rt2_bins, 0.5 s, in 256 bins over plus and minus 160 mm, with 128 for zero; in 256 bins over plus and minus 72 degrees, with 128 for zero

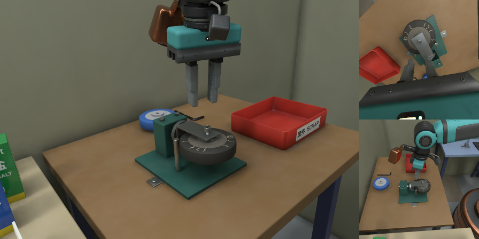R 729 -19 141, 10 -3 -100, 29 96 0, 27. Camera 382 297 296, 74 -55 -39, -62 -78 -6

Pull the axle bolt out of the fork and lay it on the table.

0 119 134 113 129 131 126 193
